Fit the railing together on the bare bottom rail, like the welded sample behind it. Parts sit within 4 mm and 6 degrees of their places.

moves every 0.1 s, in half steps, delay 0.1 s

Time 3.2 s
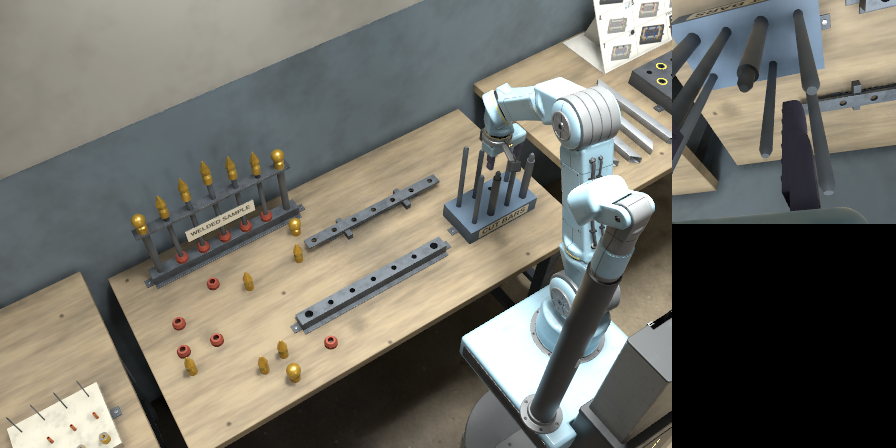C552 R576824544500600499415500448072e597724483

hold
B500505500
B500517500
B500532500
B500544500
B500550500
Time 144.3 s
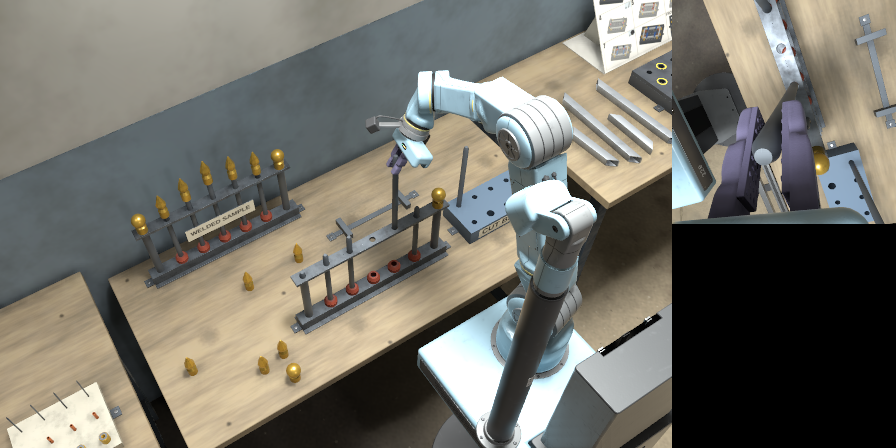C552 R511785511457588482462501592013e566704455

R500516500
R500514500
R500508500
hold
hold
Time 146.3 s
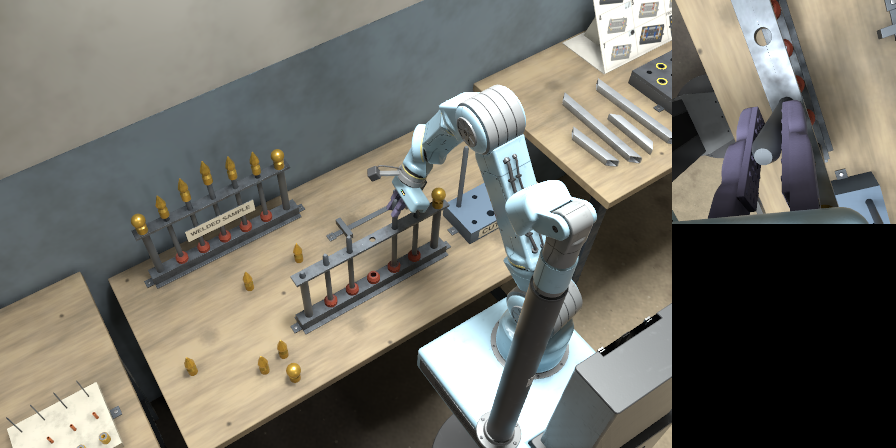C552 R512823511457588481461501592013e552714473

R502514500
R500522500
R500530500
R502532500
R502532500
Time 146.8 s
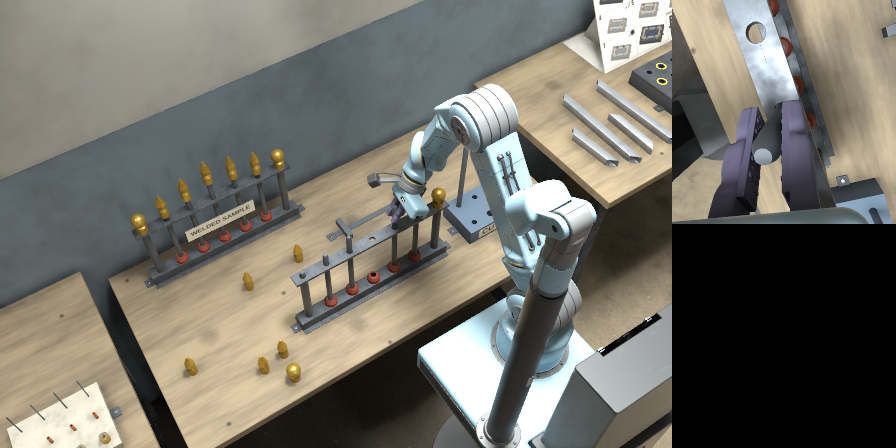C552 R512829512457588481461501592013e550716477

R500526500
R500518500e486512510
R500508500
hold
hold
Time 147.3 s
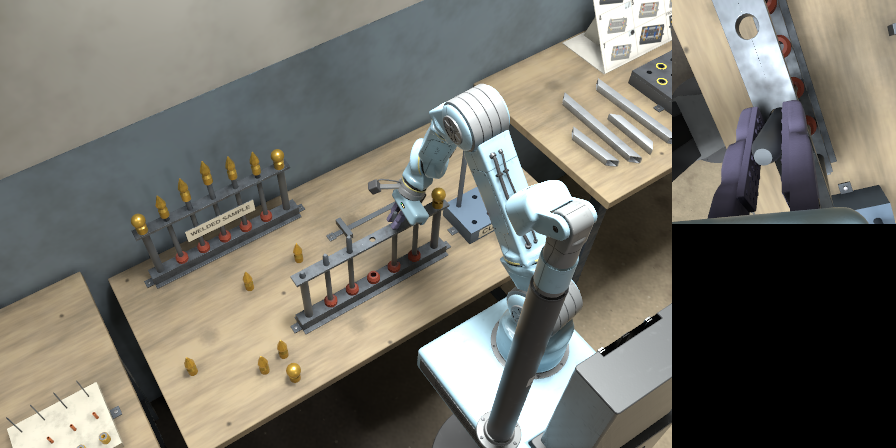C552 R512834512457588481461501592013e547720481

R500506498500500500512
hold
R500504500
hold
R500496500
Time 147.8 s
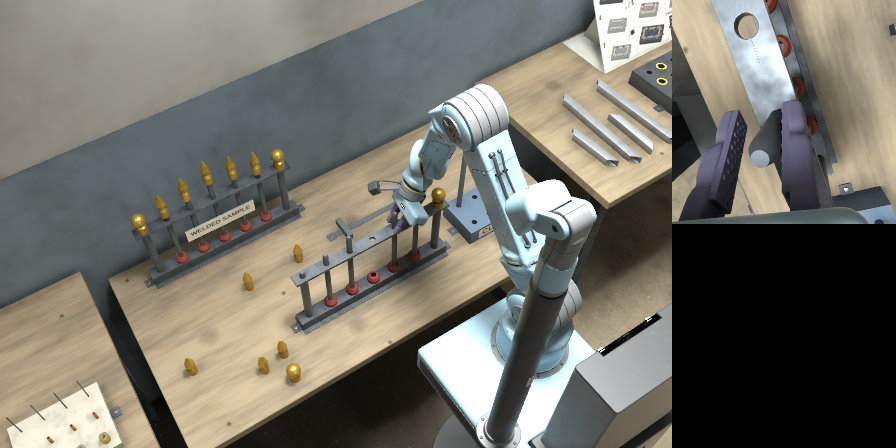C552 R512835511457588481461501592025e547720481

R500486504
R504474510
R510460510
R516450512
R526458520
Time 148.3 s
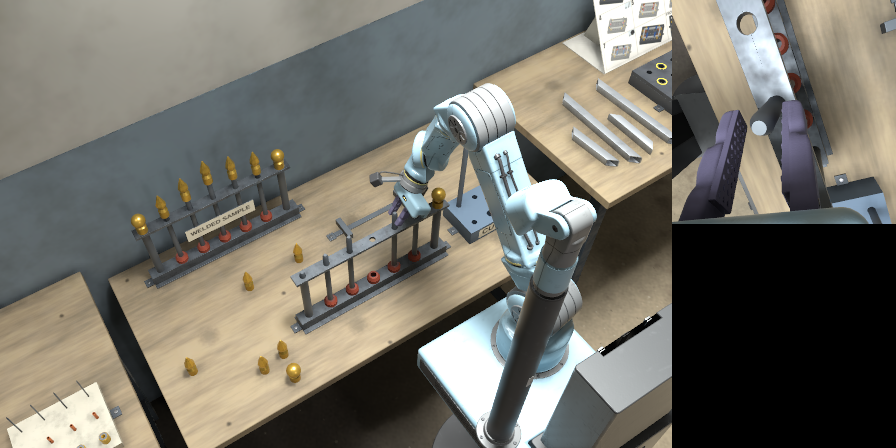C552 R513828513457588481461501592025e549717479

R538474534500500500505
R554478552502498500500
R566478564502496500500
R570478570500494500500
R570480572498492500500
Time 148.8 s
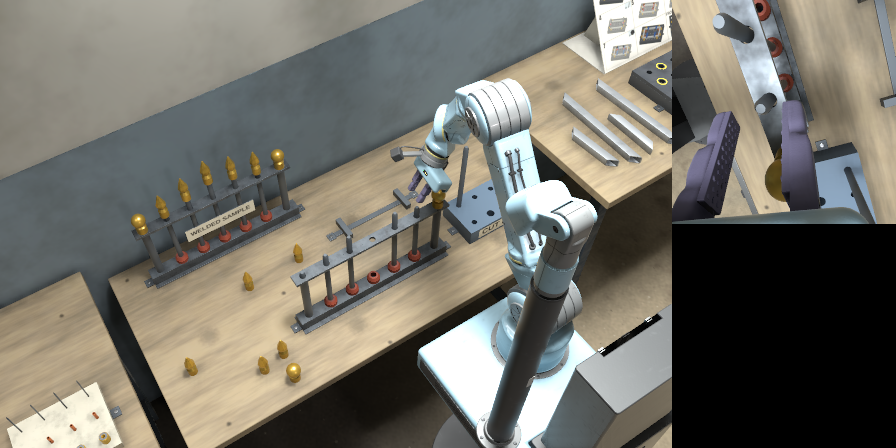C552 R527820526457588481459500591030e557715480

R570482572500492500500
R572486576500492500500
R570490576500492500500
R568494576500494500500
R564496574500494500500
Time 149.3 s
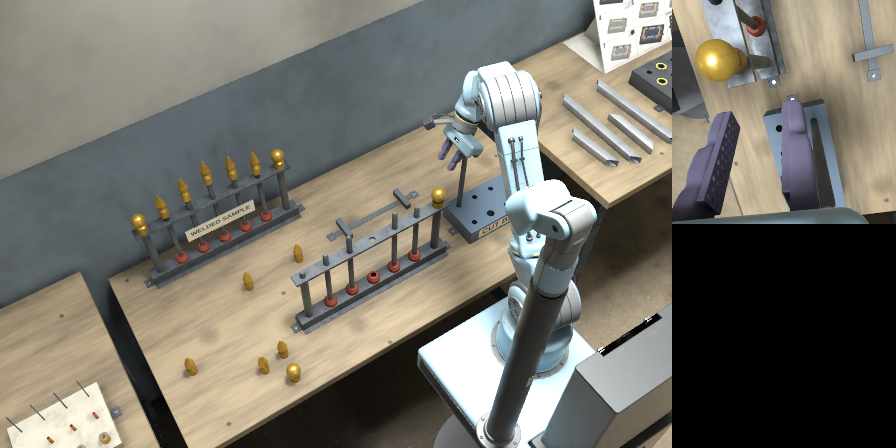C552 R546816547459588477452501588030e564721492

R558500568
R546500554502498500500
R530500534502498500500
R514500514
hold
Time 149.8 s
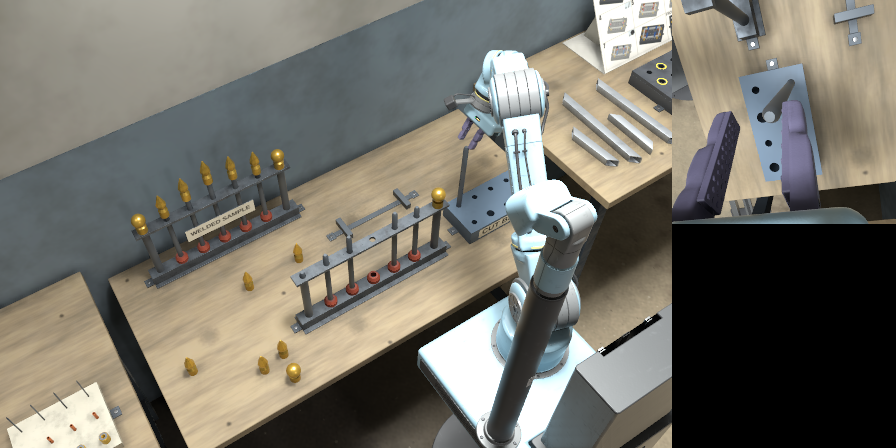C552 R559816561459588476449500586030e570729503

hold
R498500500
hold
hold
R498518496
R496536494
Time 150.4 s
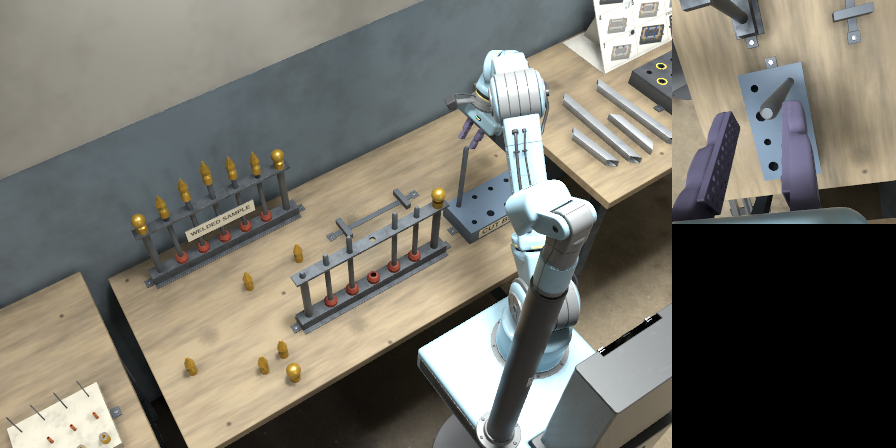C552 R559816561459588476449500586030e571729504

R494544494
R496544494
R500538494
R502528496
R504518496
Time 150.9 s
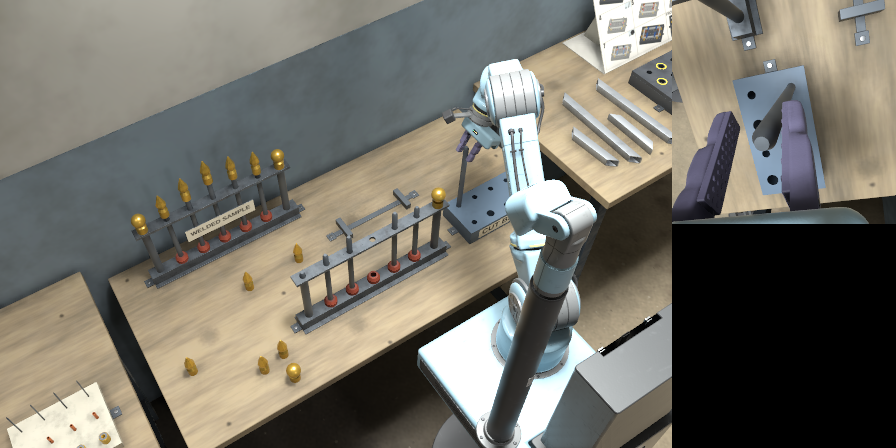C552 R558827560459588476449500586030e569733507

R502514498
hold
R500502500
R500500500500500500470
hold
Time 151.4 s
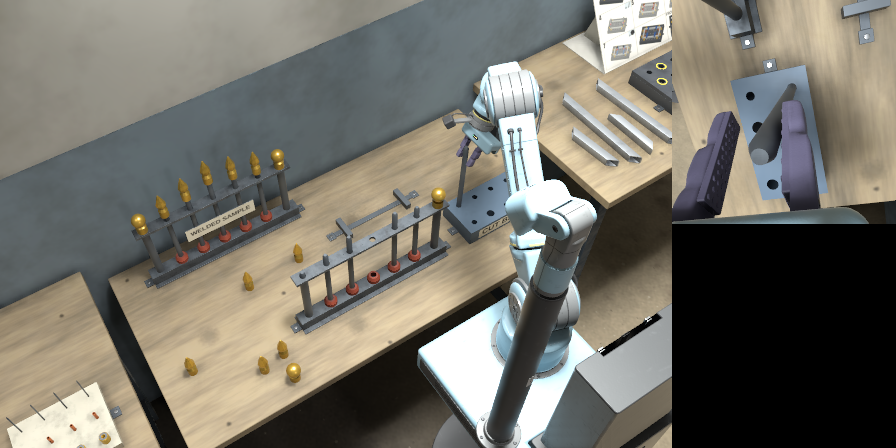C552 R558830559459588476449500586030e569734508

hold
hold
hold
hold
R500496500
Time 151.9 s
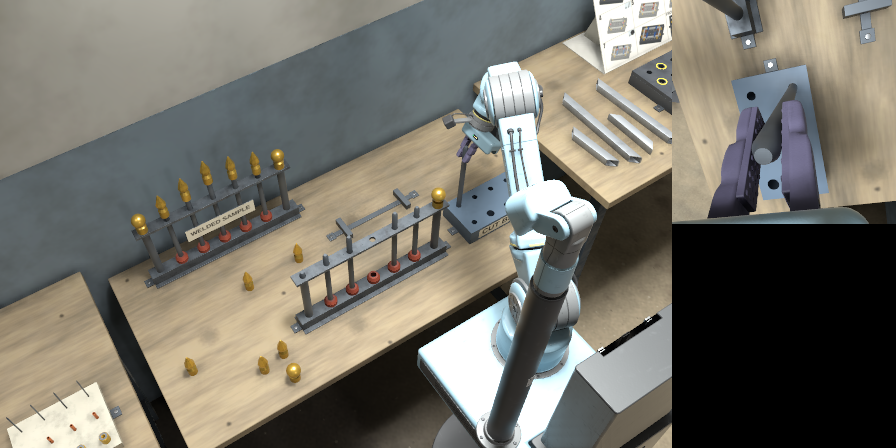C552 R558830559459588475449501586013e569734508

R500478500
R500454500
R500442500
R498440500
R488448494
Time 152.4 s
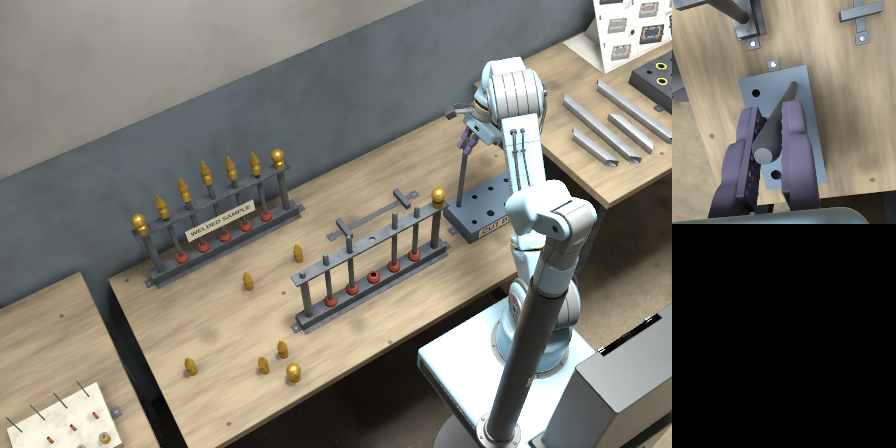C552 R558820559459588476449501586013e570730505

R474458484
R456462470
R440456460
R432452454
R430450454
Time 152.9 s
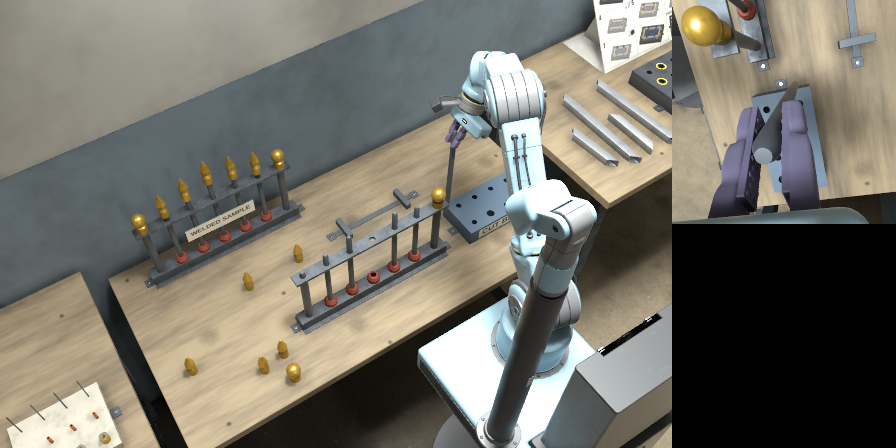C552 R547808552459588476449500586013e567723495

R434452454
R434450452
R436450450
R436450450
R438448448
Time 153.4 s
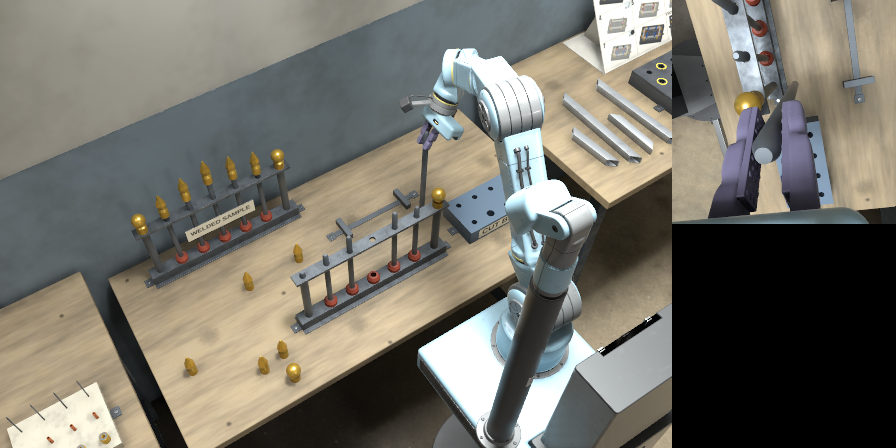C552 R529795538459588476449500586013e562714480

R438448448500498500500
R440450448
R438450448
R438452446
R436456444
